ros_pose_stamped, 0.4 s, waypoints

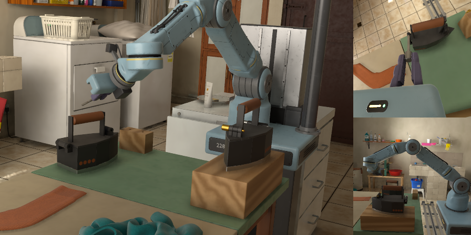R 661 -199 235, -18 -77 -61, -97 23 0, 13. Base. Camera 1660 542 467, -87 -45 -22, -47 88 6
pose: {position: {x: 0.6606, y: -0.1990, z: 0.2352}, orientation: {x: 0.557, y: -0.703, z: 0.273, w: 0.346}}
gripper: {position: 0.0133}
base: {forward: 0.0000, left: 0.0000, turn_left: 0.000}

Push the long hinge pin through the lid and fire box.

pose: {position: {x: 0.6777, y: -0.2116, z: 0.0802}, orientation: {x: 0.477, y: -0.604, z: 0.394, w: 0.502}}
gripper: {position: 0.0003}
base: {forward: 0.0001, left: -0.0002, turn_left: 0.000}
